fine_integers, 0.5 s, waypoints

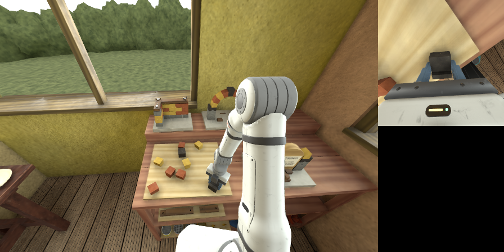R 387 69 38, -8 5 -100, -48 -88 0, 48. Base. Head 8 39. Camera 9 162 753, 77 10 -63, 13 -99 0
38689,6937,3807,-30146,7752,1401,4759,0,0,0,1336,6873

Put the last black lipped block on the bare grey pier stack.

40580,3799,10755,-29377,10081,1354,4166,23,0,0,1340,6872
